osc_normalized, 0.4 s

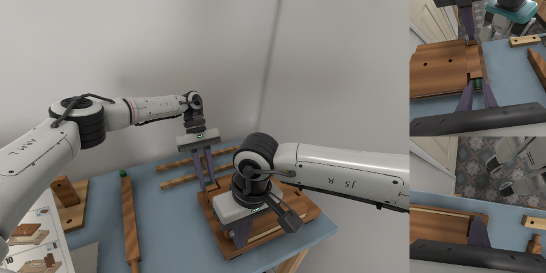R 390 75 77, 0 0 -100, -77 64 0, 0. L 508 218 78, -37 -44 -82, -77 64 0, 23. Base. Camera 148 41 529, 73 38 -56, 47 -89 0

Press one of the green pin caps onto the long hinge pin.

[-0.034, -0.041, 0.001, -0.005, 0.009, 0.001, 1.00, 0.010, 0.009, -0.001, 0.015, 0.001, 0.008, 0.99, 0.000, 0.000, 0.000]
